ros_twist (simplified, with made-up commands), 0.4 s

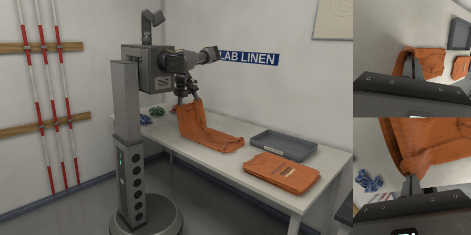R 356 52 238, 6 14 -99, 5 -99 -14, 3. L 552 65 237, 32 -40 -86, -11 -92 39, 4. Base. Camera -756 -1339 736, 58 75 -32, 79 -61 1

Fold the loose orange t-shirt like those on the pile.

right_twist: {linear: {x: -0.013, y: 0.059, z: 0.001}, angular: {x: 0.01, y: 0.00, z: 0.17}}
right_gripper: {position: 0.000}
left_twist: {linear: {x: -0.013, y: 0.091, z: -0.001}, angular: {x: 0.01, y: 0.00, z: 0.17}}
left_gripper: {position: 0.001}
cmd_vel: {linear: {x: 0.000, y: 0.000}, angular: {z: -0.157}}
